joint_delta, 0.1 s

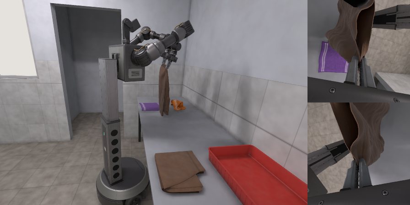R joints 126 17 -109 102 -62 49 -68, 440 -73 538, -29 18 -94, 89 -30 -33, 4. L joints 131 -3 -128 78 -71 68 51, 490 64 555, -35 2 -94, -89 33 33, 6. Torso joints 939. Base. Camera -477 -1204 638, 54 79 -30, 83 -55 4

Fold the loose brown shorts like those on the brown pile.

R512461449439493564360496 L490541537533498490610499 B500500500
